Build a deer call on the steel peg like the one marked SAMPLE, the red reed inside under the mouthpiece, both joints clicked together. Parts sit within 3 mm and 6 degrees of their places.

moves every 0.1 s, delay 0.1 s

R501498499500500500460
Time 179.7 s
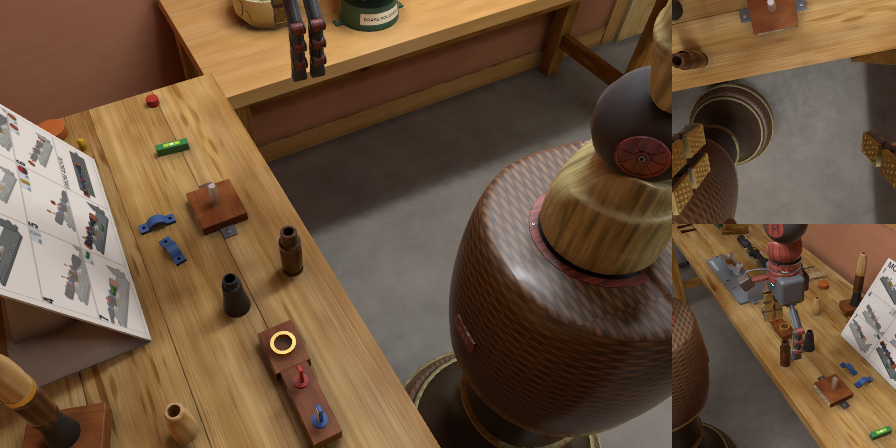C551 R484623433500600500467500595132e566506389

R500501495500500500460
R497506487500500500460
R493513477
R489519467
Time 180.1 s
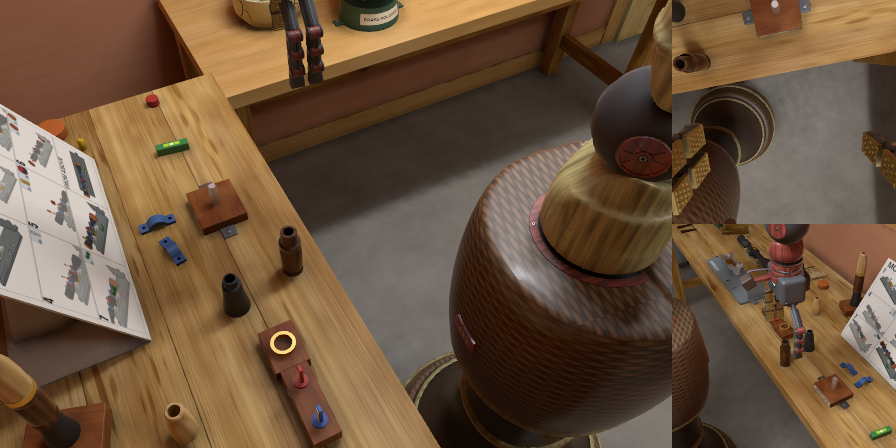C551 R482626428500600500468500595129e565506388

R487523460500500501460
R485525457500500501460
R485526456499500500460
R485526457499500500460
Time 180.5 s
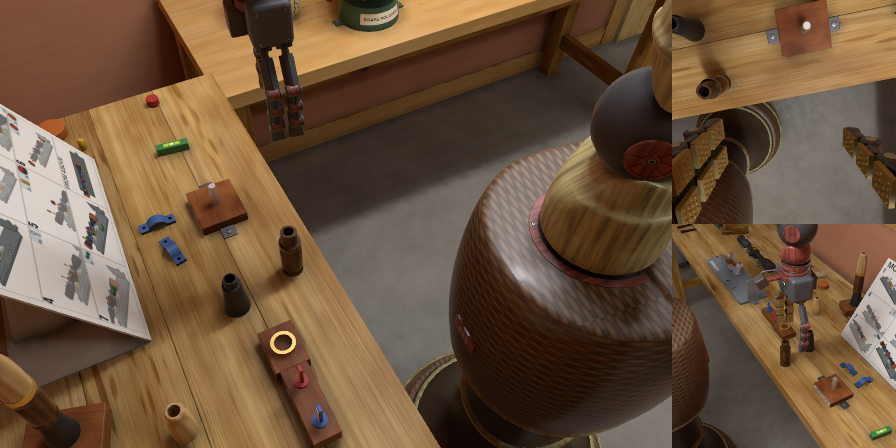C551 R476637411500600501468499595097e558509385

R485526457499500501460
R485526456499499501460
R485526456499499501468
R485526456
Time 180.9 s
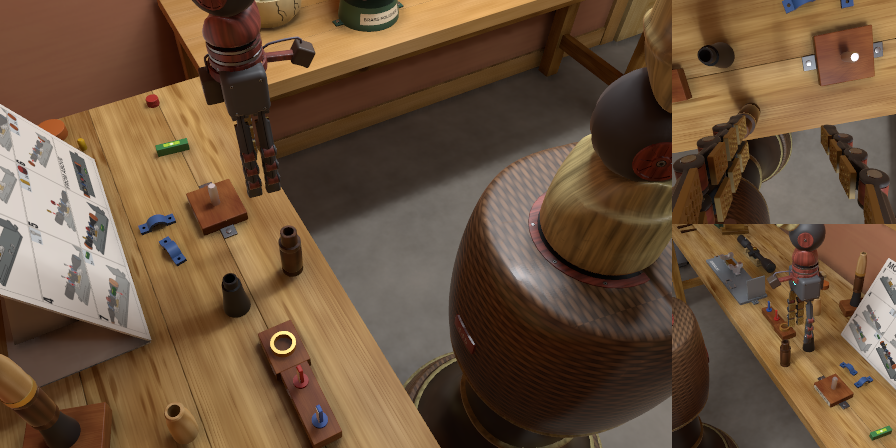C551 R469648393500600501467500594060e549513382

R485526457
R484526457
R486524460
R488521464
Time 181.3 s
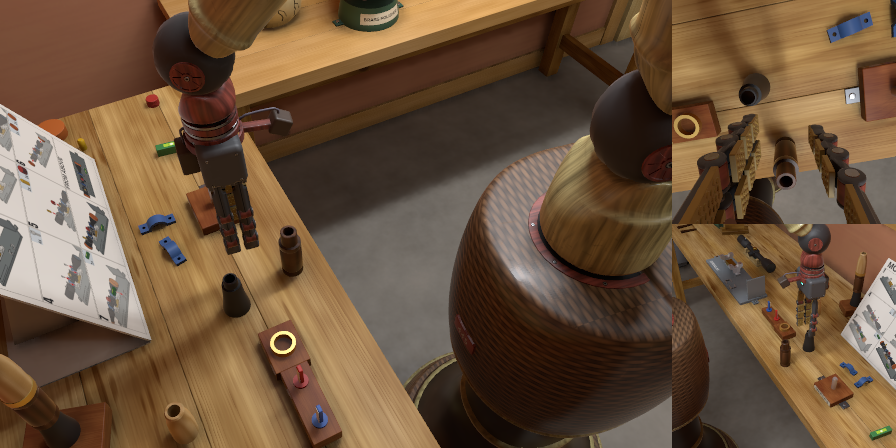C551 R463660375500600501467500594046e539518376

R491516472
R493510481
R497505490
hold
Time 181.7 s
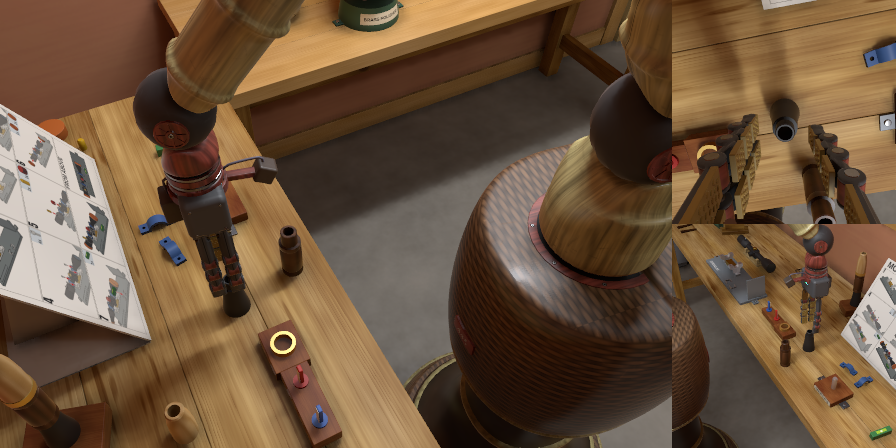C551 R460665366500600500467500594046e534522372

R501499500500501500500
hold
R500499500500500500500
hold
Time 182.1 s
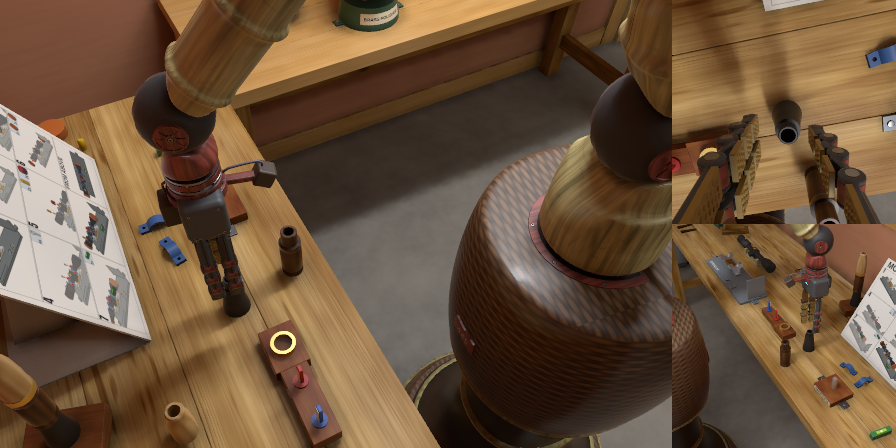C551 R460665366500600500468500595046e533522372

R501499500500500500490
R502502502
R504508504
R505512504
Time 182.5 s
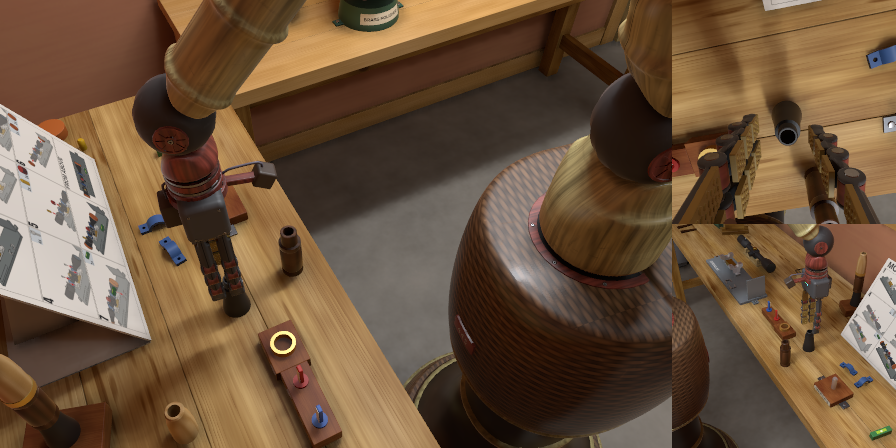C551 R460667366500600500468500595041e532523372

R504512503
R502507501
R501502501
hold
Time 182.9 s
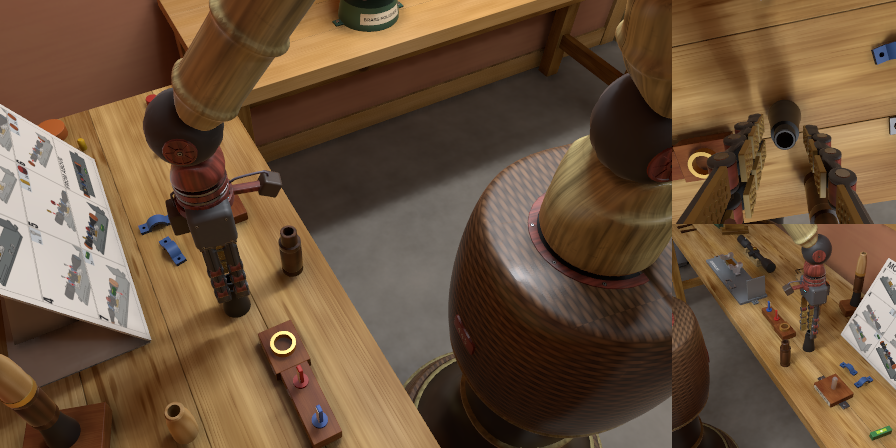C551 R461671367500600500468500595036e531524372

R501499500500500500476
R501498500
hold
hold
hold
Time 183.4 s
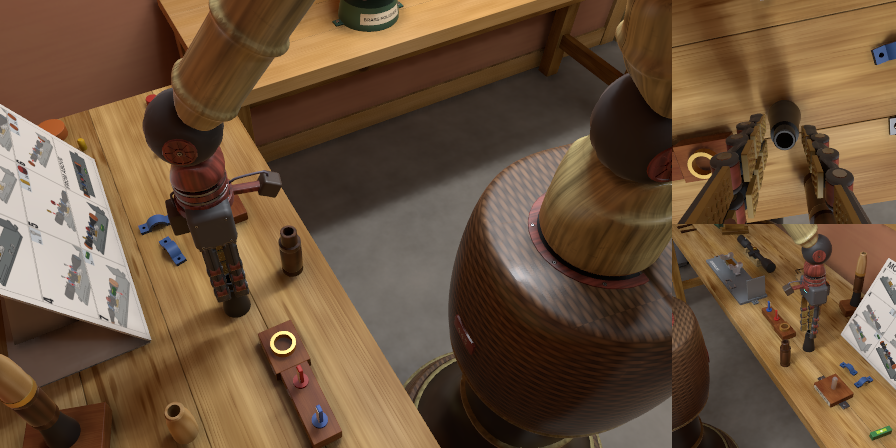C551 R461671367500600500468500595026e531524372

R501499500
hold
hold
R501499500500500501492
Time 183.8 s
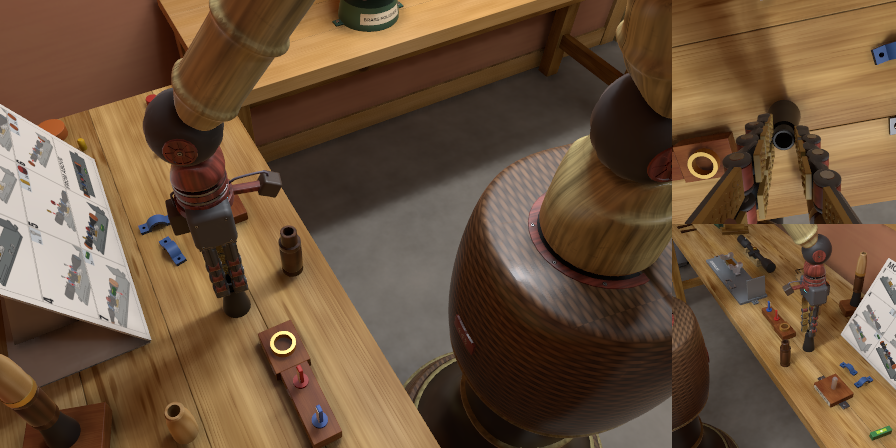C551 R461671367500600500468500595019e531524372

hold
hold
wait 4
R500490502
R499481507
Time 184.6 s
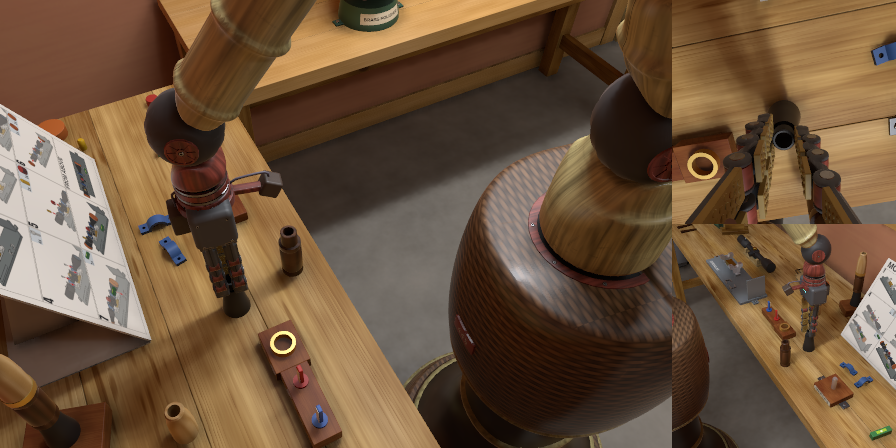C551 R461671367500600500468500595019e531524372

R495474519
R492474532
R488478542
R485482547500500499500
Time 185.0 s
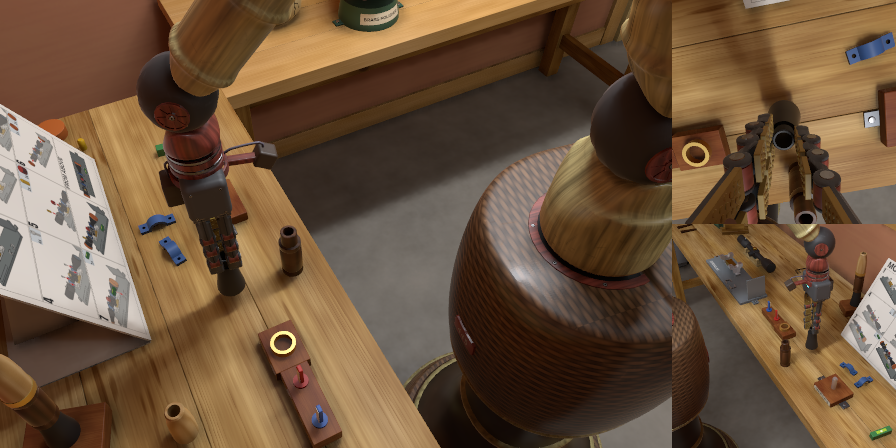C551 R458661376499600500468500595019e535521378

R485484549
R486485548
R488486543
R491488536
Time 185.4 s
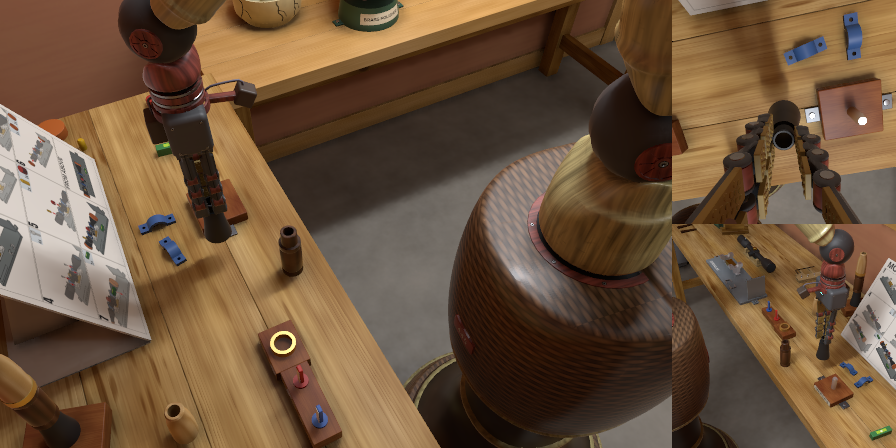C551 R451655396500600499468501595019e532521386

R493490526
R496493517
R498496507
hold
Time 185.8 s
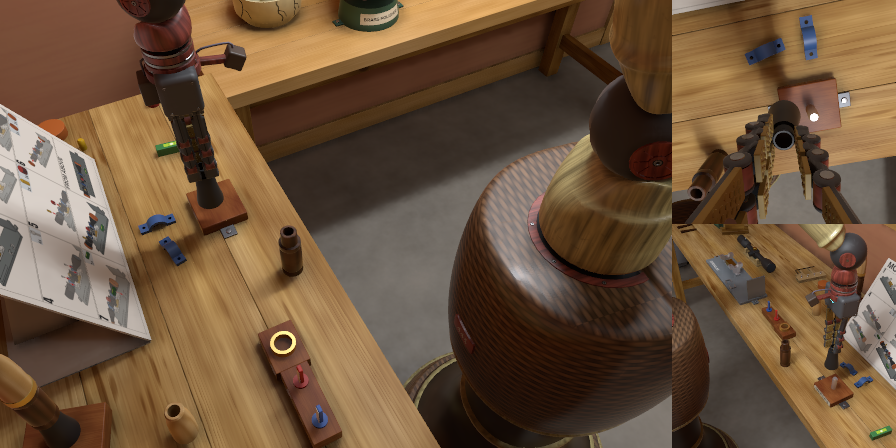C551 R448652407500600500468500595019e531522389

hold
hold
R502498500
hold
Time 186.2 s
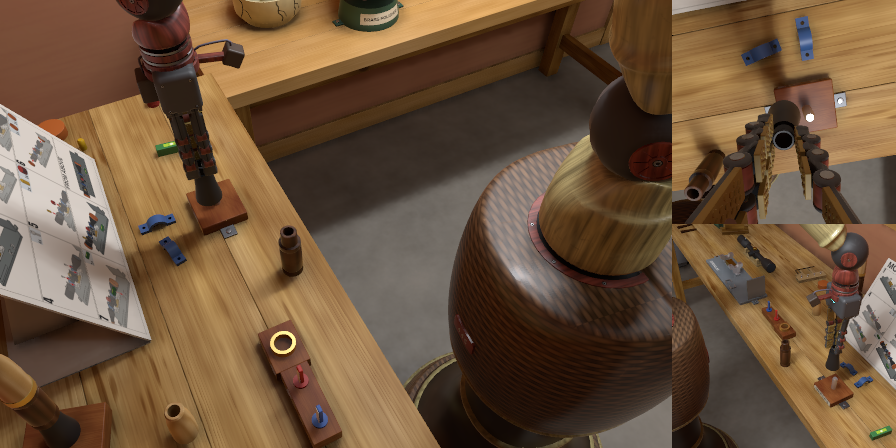C551 R448652407500600500468500595019e531522389

R502497500
R503496499
hold
hold
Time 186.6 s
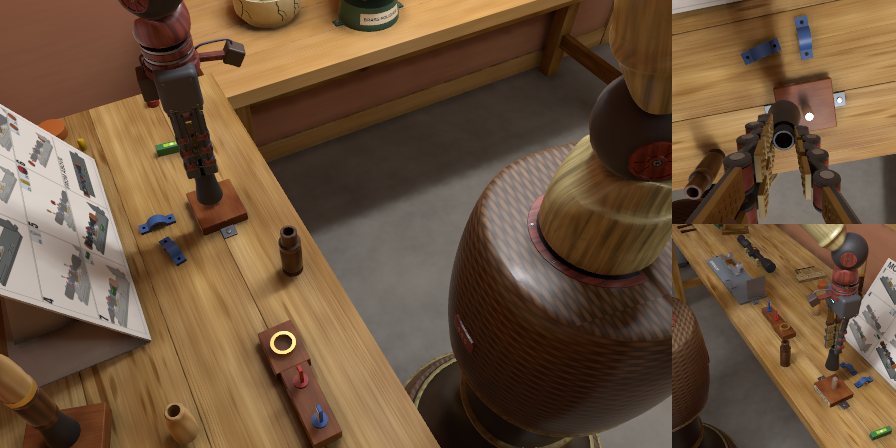C551 R448652407500600500468500595019e532522389

hold
hold
R500499510
R499501519
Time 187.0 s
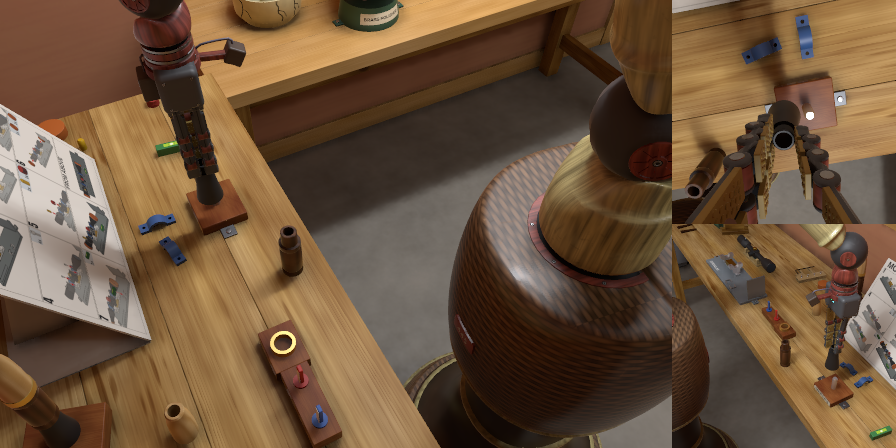C551 R448652408500600500468500595019e531522389

R499505522
R498509518
R500513510
R501515502
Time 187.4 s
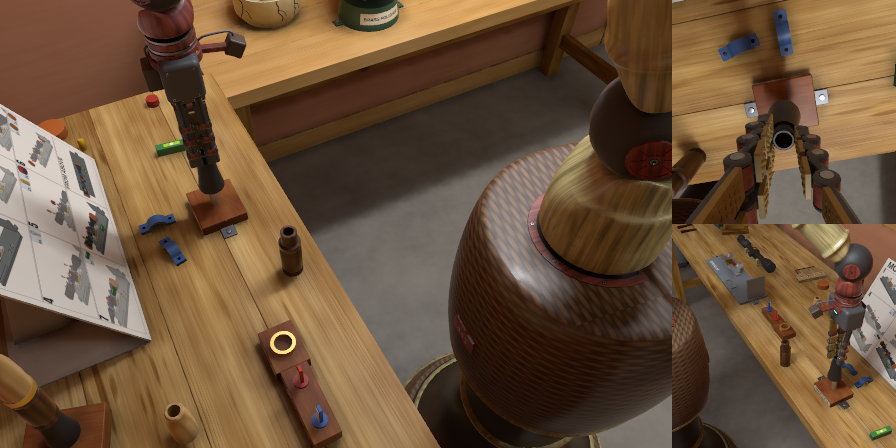C551 R447656416500600500468500595019e528525393

R502517499
R502517499
R502516499
R501513500
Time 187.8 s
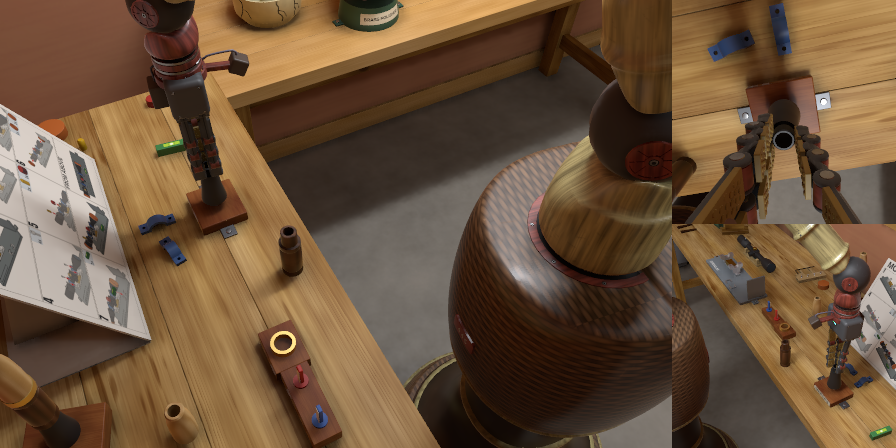C551 R447664416500600500468500595019e525528394

R501507499
hold
R502499499
hold
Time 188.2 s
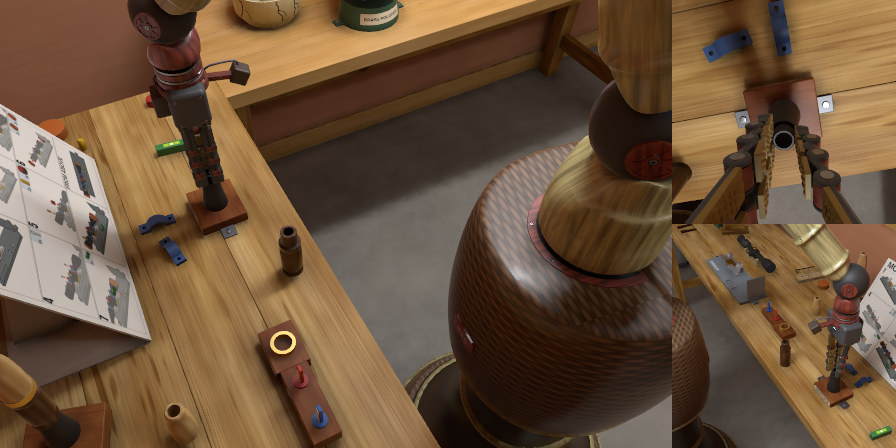C551 R447666416500600500468500595019e524529394

hold
hold
R501499500500500500514
hold
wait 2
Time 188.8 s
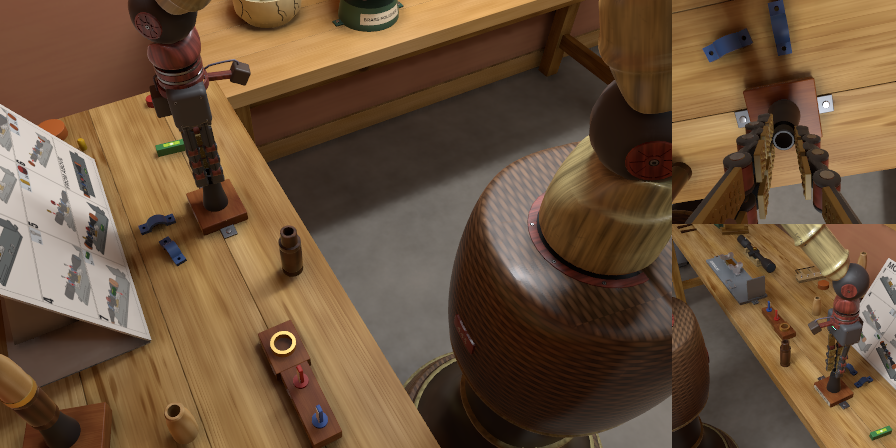C551 R447666416500600500468500595022e524529395

hold
R502497499
hold
hold
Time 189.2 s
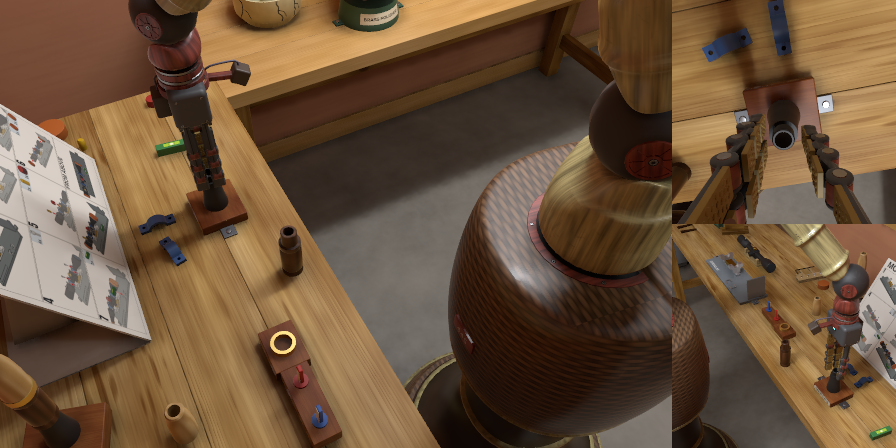C551 R447666416500600500468500595033e524529394

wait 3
R501498499
R500498499
hold
hold
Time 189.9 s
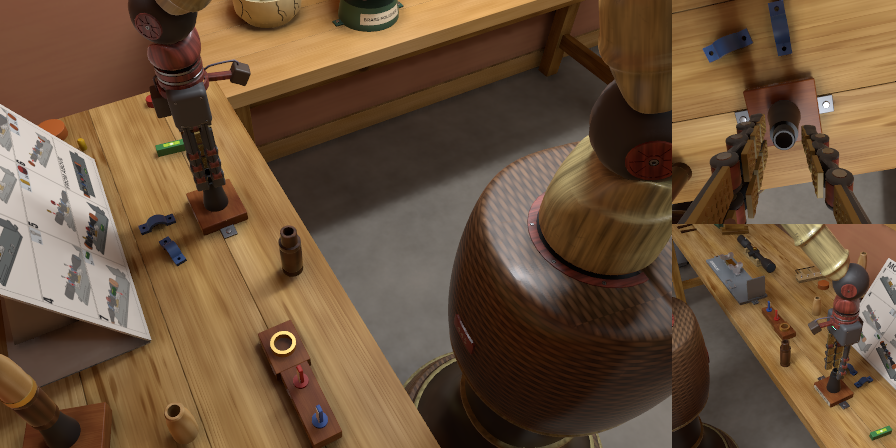C551 R447666415500600500468500595033e524529394

hold
R502488499500500501515
R505480496
R516479486
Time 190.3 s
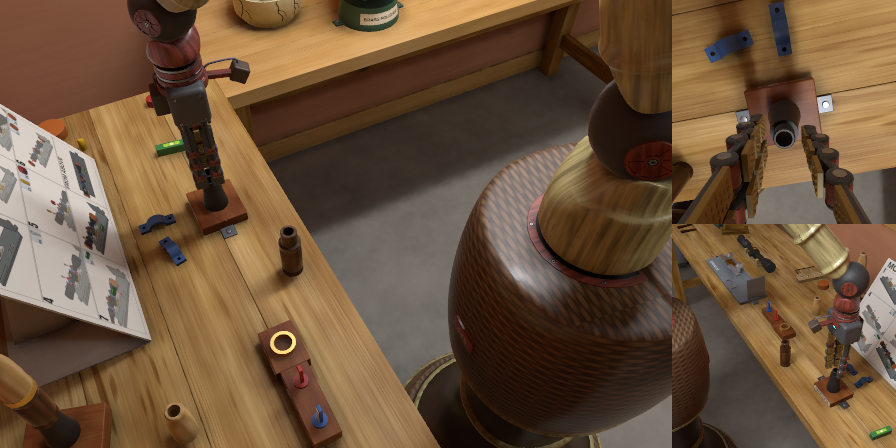C551 R447662415499600500468500595033e526527394

R531486473
R539492465
R541497462
R541500462
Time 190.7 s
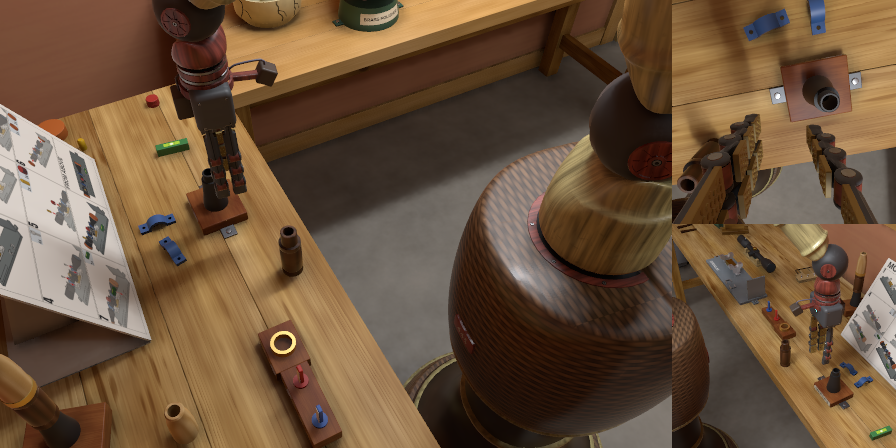C551 R461659402499600501468499595048e538519387

R541500464
R537500467
R533500471
R525499478
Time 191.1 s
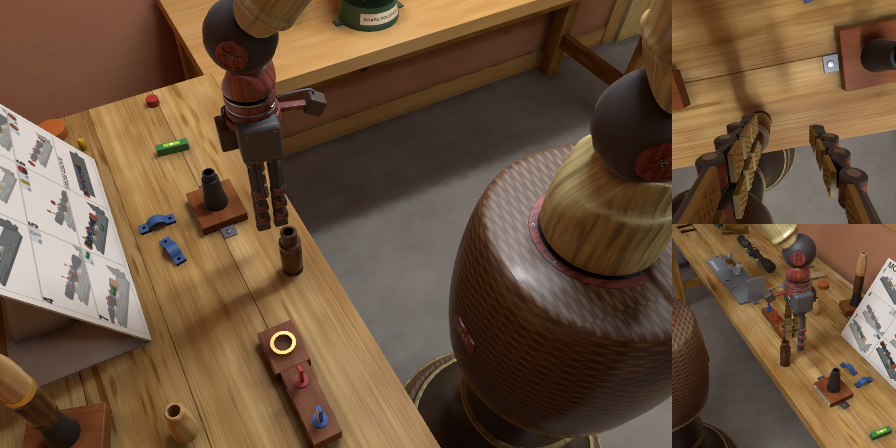C551 R477660389499600501468499595048e549515381

R516498486
R508499493
hold
hold
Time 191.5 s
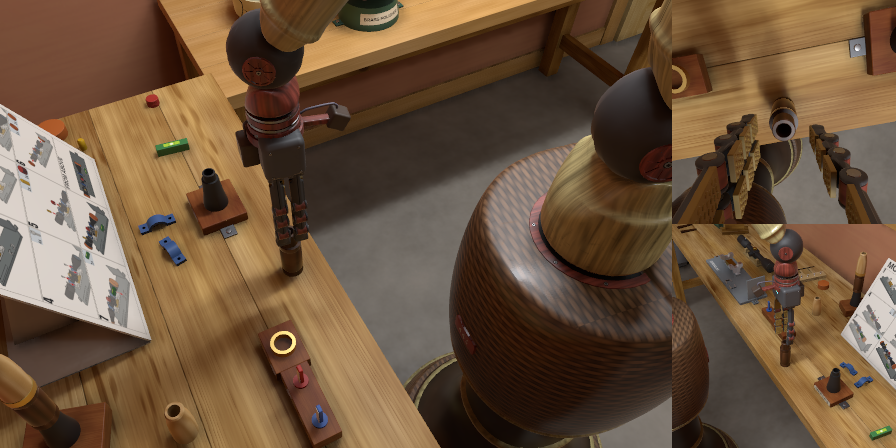C551 R481660385499600500468499595048e551514379

hold
hold
hold
R502508500500500500492
R502517499
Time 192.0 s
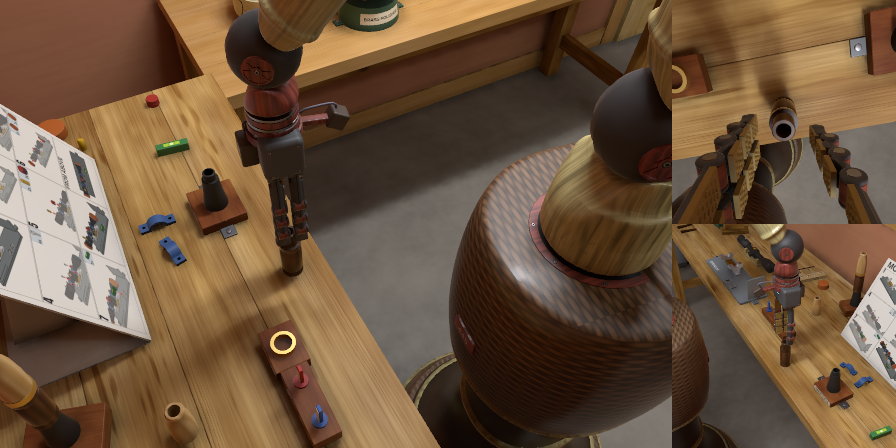C551 R481660385499600500468500595048e551514379

R502520499
R501515500
R502508501
hold
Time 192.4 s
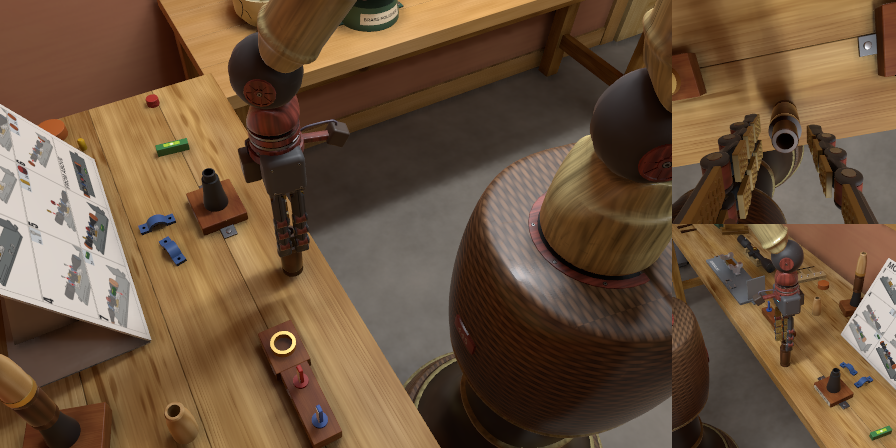C551 R481668385500600500468500595040e546517380

hold
R501498499500500500472
hold
hold
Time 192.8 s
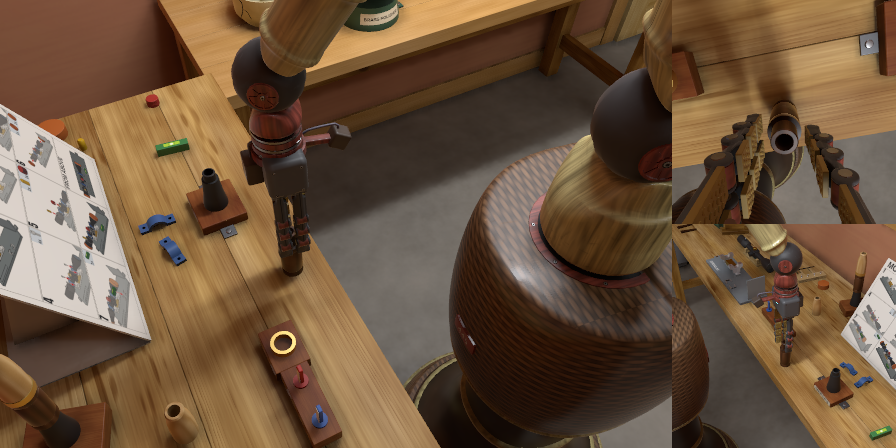C551 R481668385500600500468500595034e546517380

hold
hold
hold
hold
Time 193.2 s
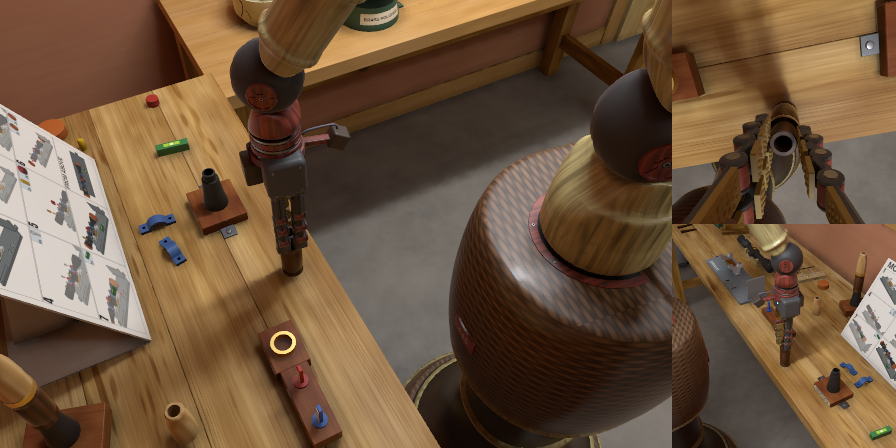C551 R481668385500600500468500595023e546517380

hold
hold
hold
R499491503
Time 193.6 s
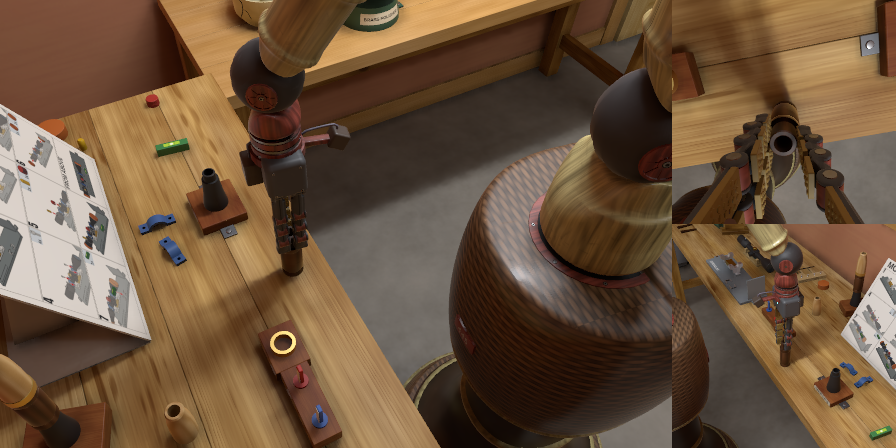C551 R481668385500600500468500595023e546517380

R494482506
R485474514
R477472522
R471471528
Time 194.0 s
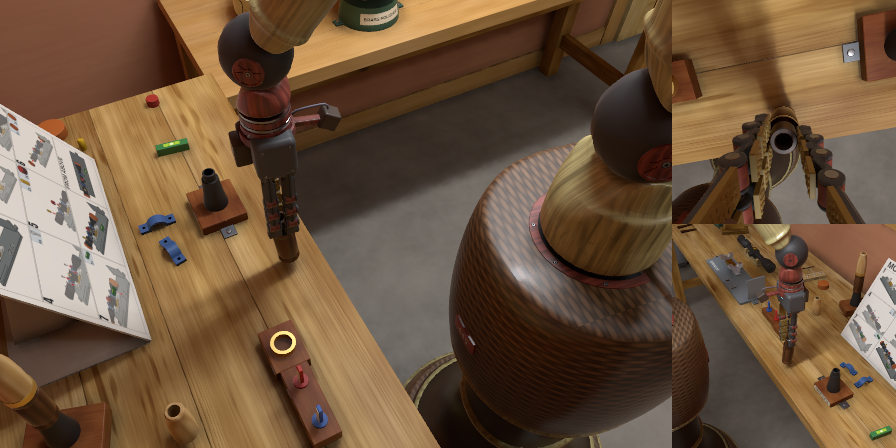C551 R476659390500600500468500595024e547515381

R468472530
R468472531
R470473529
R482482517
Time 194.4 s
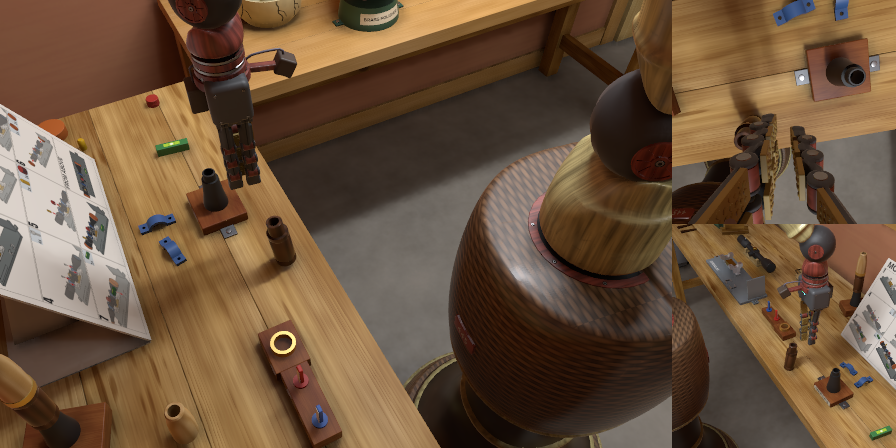C551 R462648402500600499468501595012e543515386

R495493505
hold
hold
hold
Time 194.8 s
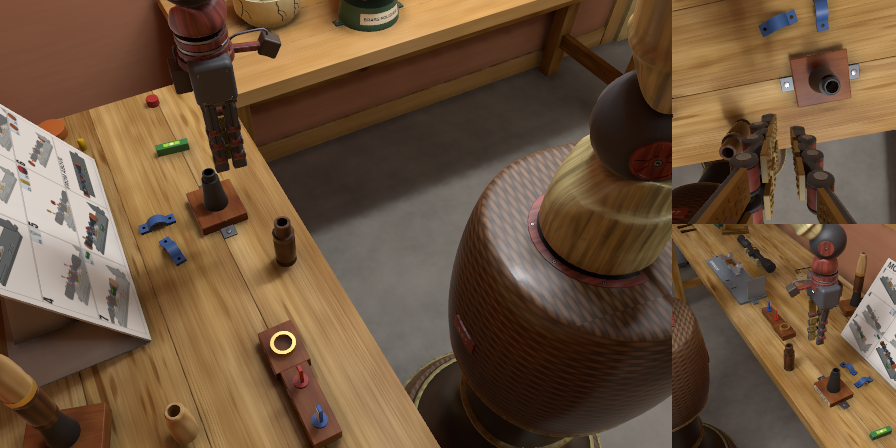C551 R460647404500600500467500595012e543516386

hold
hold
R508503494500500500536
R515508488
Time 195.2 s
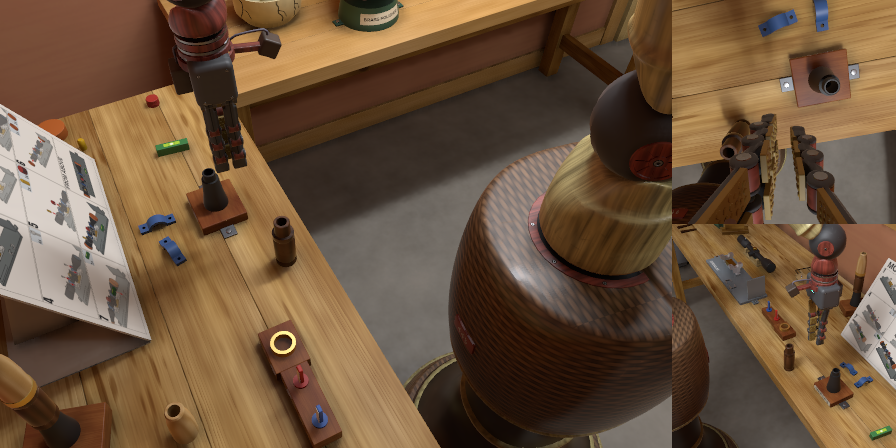C551 R461648403500600500468500595012e543515386

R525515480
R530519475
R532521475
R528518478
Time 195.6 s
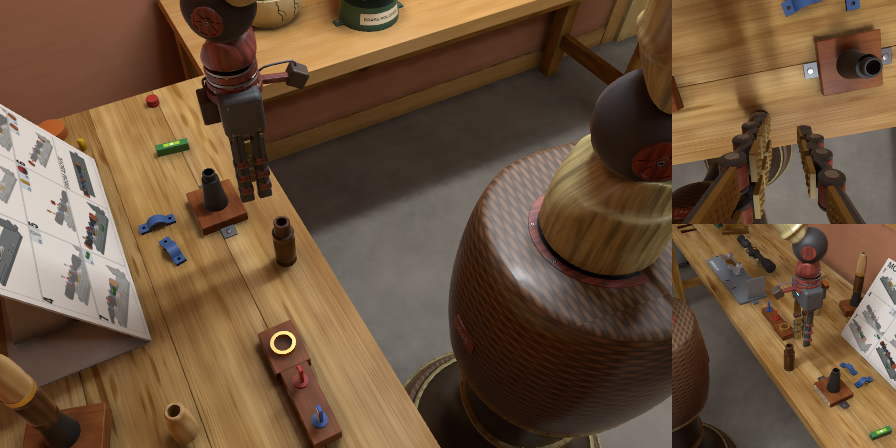C551 R472656394500600500468500595033e547515383

R521514483
R515509488
hold
R503500499
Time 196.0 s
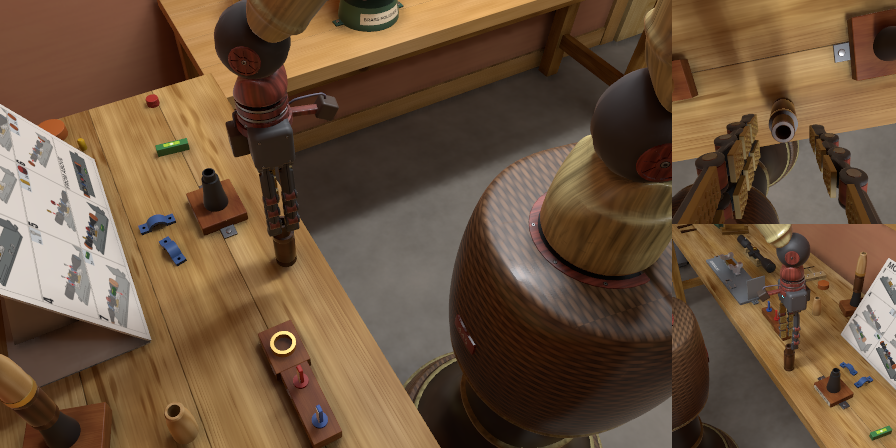C551 R478660389500600500467500595048e549515381

hold
hold
R501498500
hold
R502503500500500500492
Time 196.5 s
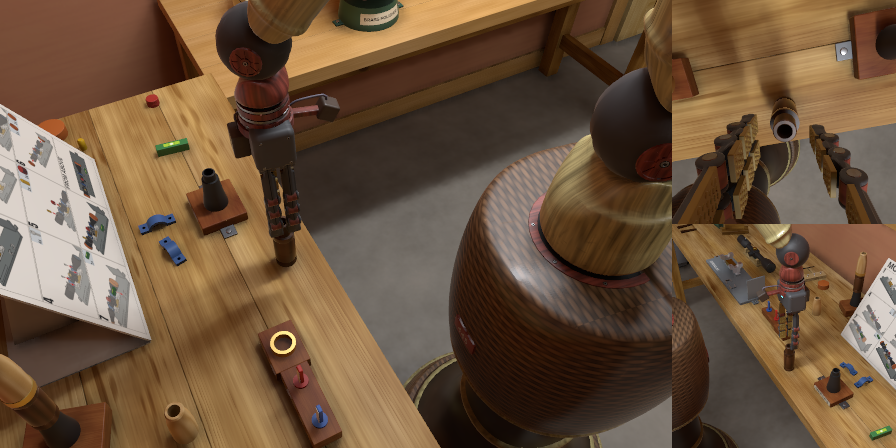C551 R478660389500600500468500595048e549515381

R502512500
R501517500
R501517500
R501512500
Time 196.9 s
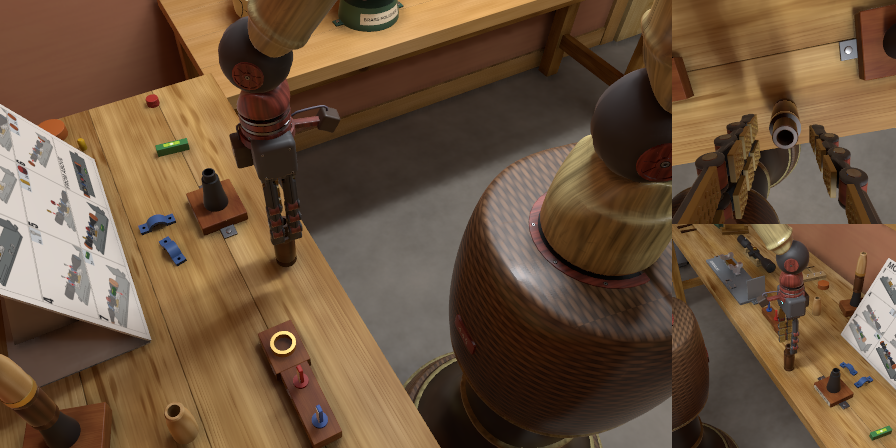C551 R478667389500600500468500595048e544517382

hold
hold
R502498500
R501499500500500500466
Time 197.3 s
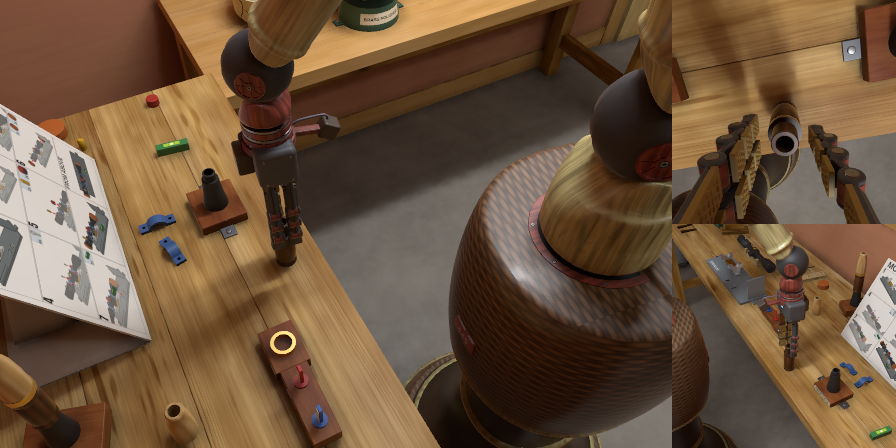C551 R478668389500600500468500595040e544518382

R501499500
hold
hold
hold
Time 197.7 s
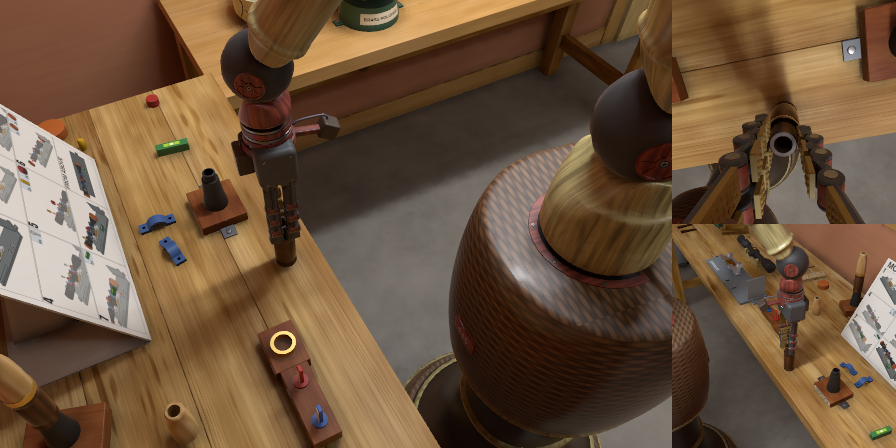C551 R478668389500600500468500595023e543518382

hold
hold
hold
hold
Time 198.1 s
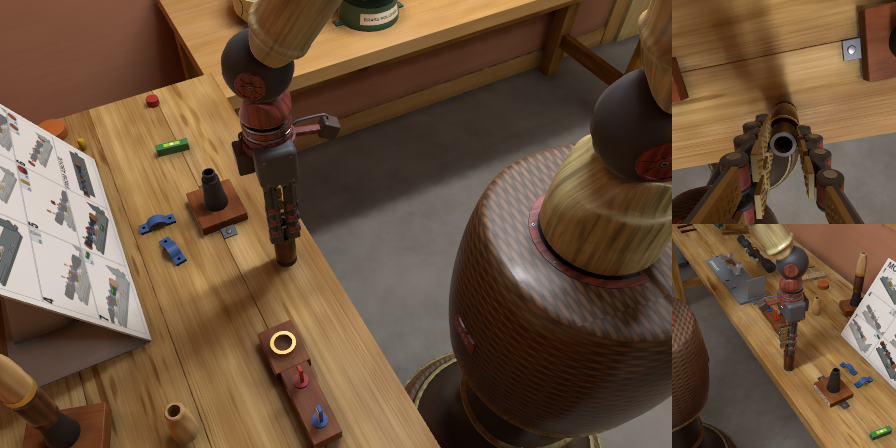C551 R478668389500600500468500595023e543518382

hold
R498489503
R493479507
R482470515
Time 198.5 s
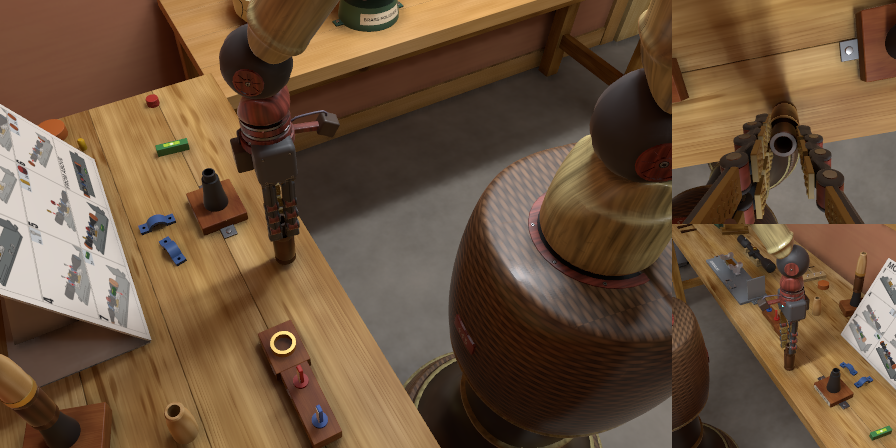C551 R477665391500600500468500595023e545517382

R473468523
R466466529
R465467531
R464466531
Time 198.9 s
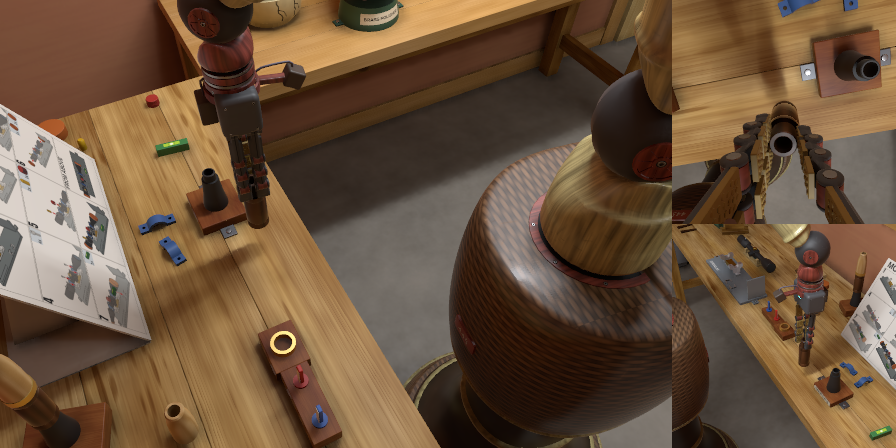C551 R464651402501600499467501595023e543516386

R466467530
R468473529
R472483525
R481497516
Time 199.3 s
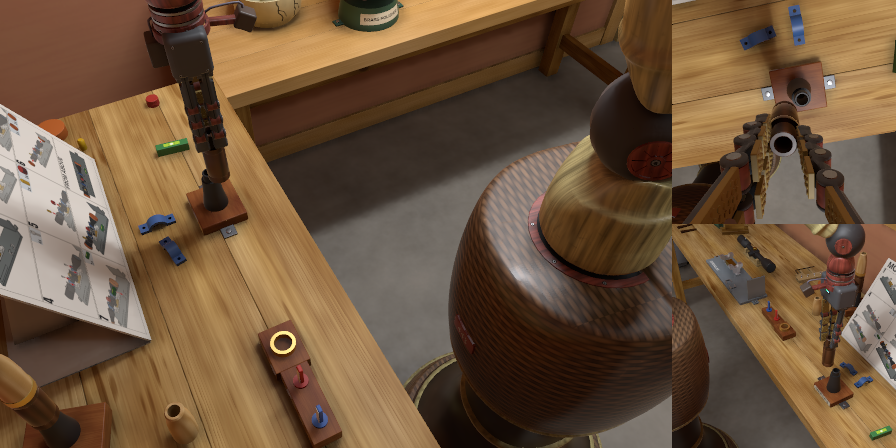C551 R450641414501600499467501595023e536518391

R492508507
R499508501
hold
hold
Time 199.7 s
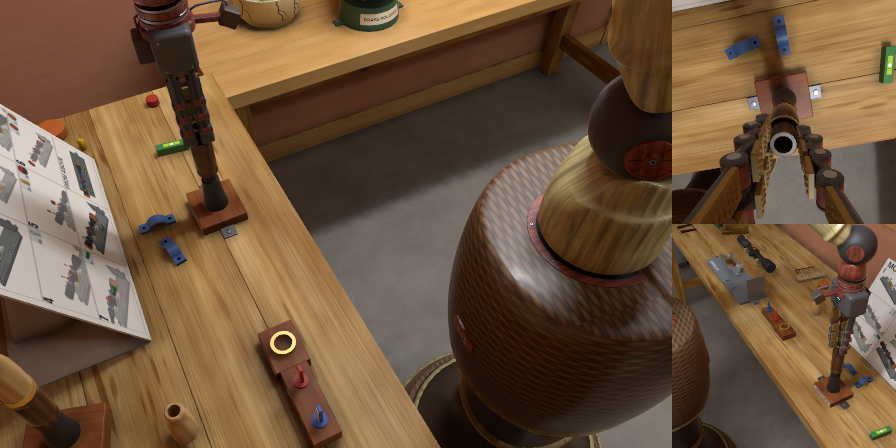C551 R447644415500600500467500595023e533520392

hold
R501501500
R501503499
R502505499
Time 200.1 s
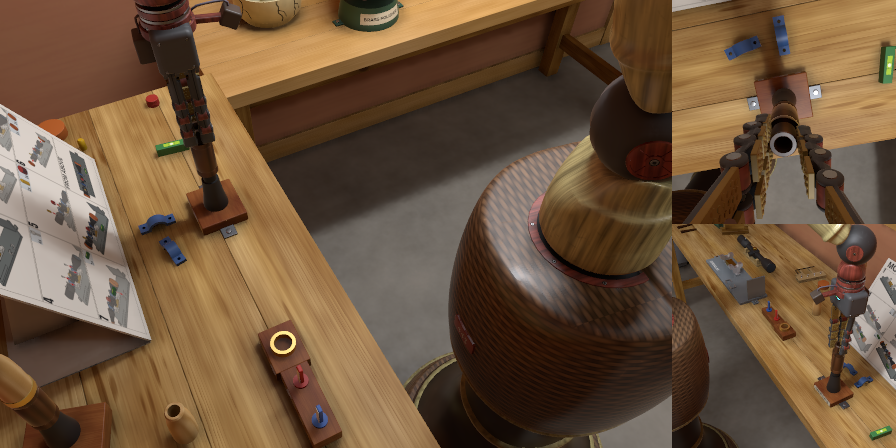C551 R447645416500600500468500595023e533521392

R502506499
R502507499
R502508499
R502508499
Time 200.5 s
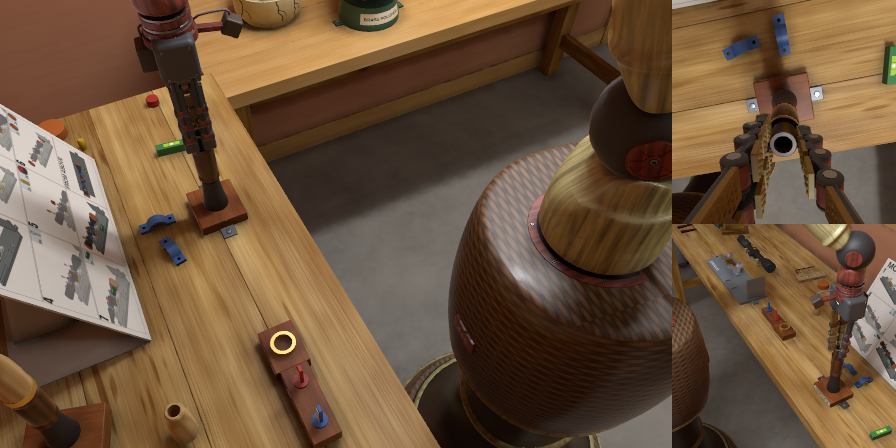C551 R447648415500600500468500595023e532522392

R501508500
R502510499
R502512499
hold
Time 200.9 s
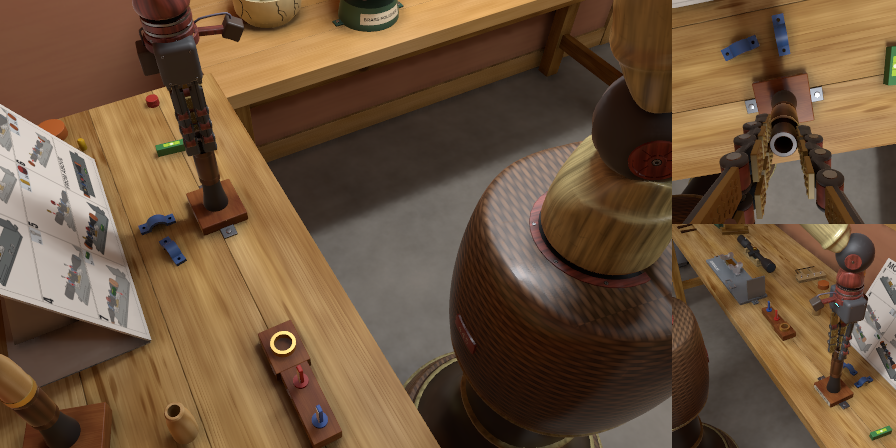C551 R447648416500600500468500595023e531522393

R502513499
hold
hold
R502505499
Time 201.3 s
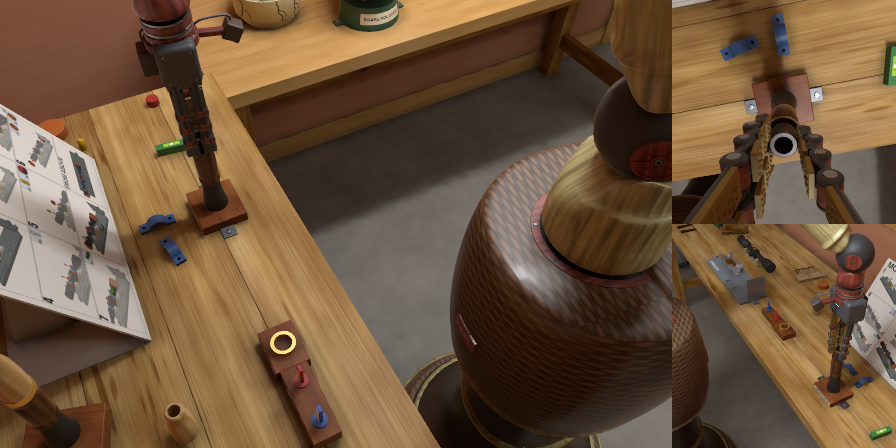C551 R447649416500600500468500595023e530523393

R502498499
R502491499
R503486499
R504487499
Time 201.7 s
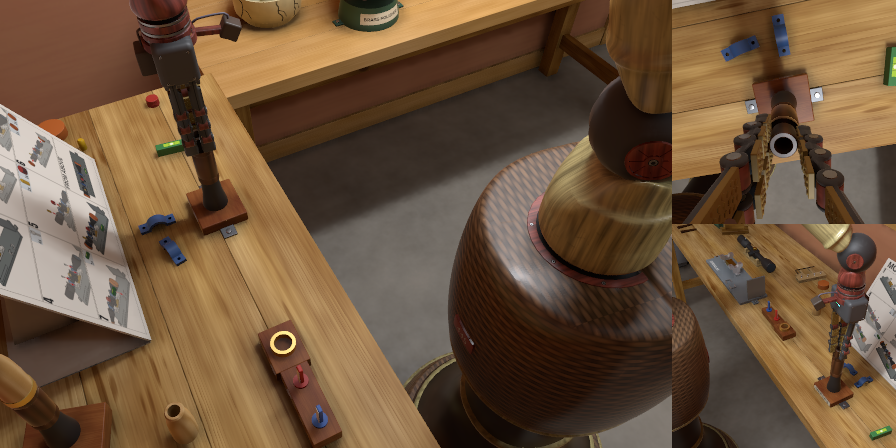C551 R446647416500600500467500595023e532521392

hold
hold
hold
R501503499
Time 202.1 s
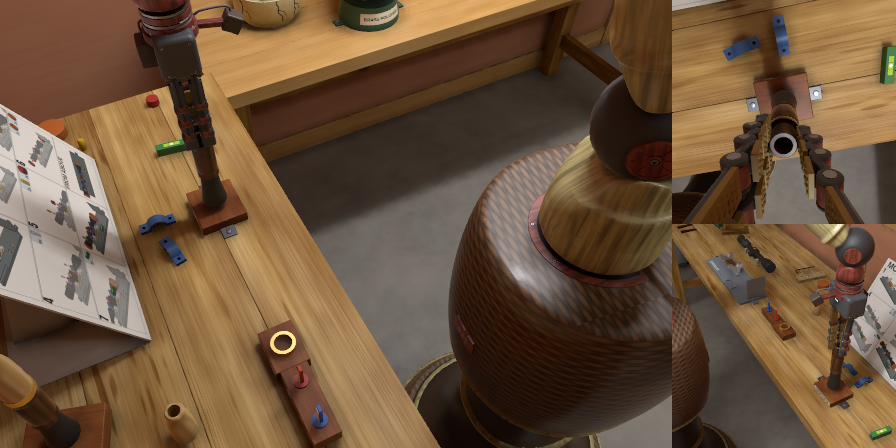C551 R447646415500600500468500595023e533521392

R501507499
R502507499
R502503499500500500521
R502500499
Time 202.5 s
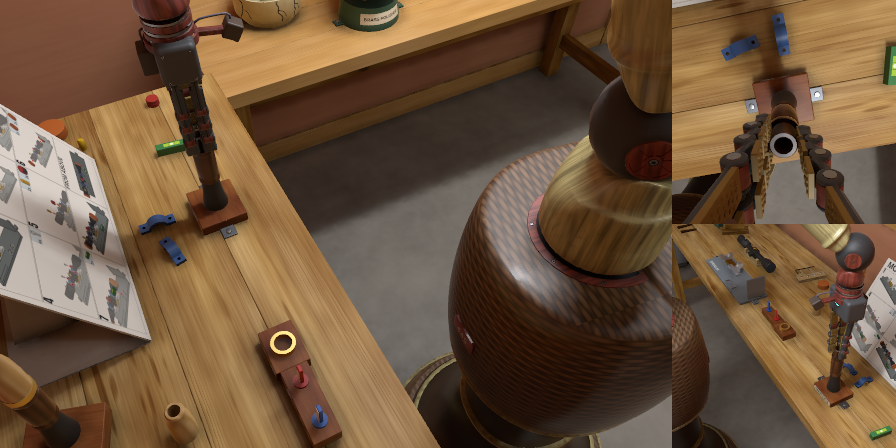C551 R447649415500600500468500595023e532522392

hold
hold
hold
hold
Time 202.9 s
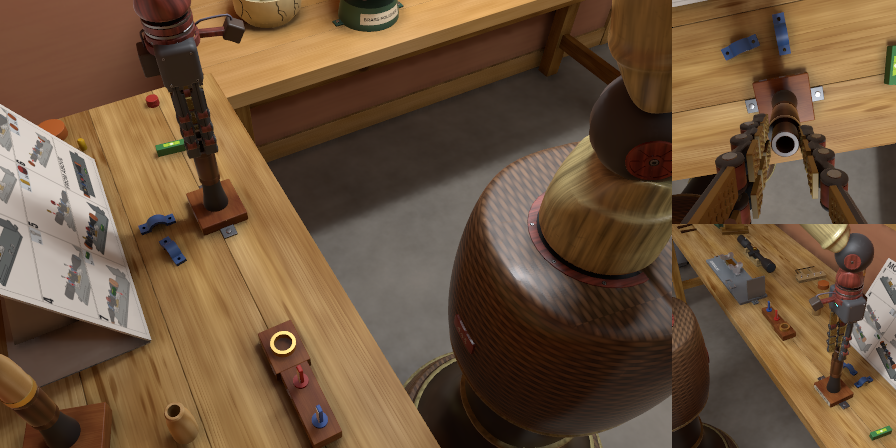C551 R447649415500600500468500595035e532522392

hold
hold
hold
hold
R501488500500500500512
